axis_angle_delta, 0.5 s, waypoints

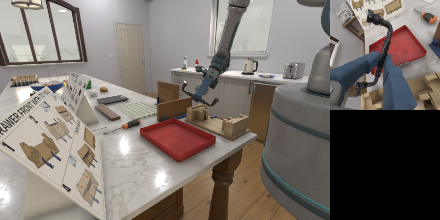R 505 -22 166, -9 80 -60, 68 -39 -62, 14. Base. Camera -5 560 374, 75 -58 -33, -62 -78 -2

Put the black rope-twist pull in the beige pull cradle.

position: -1.8 -10.2 -4.2; rotation: 0.31 0.74 -0.60 40.3; gripper: 0.9
base: 0.0 0.0 0.0
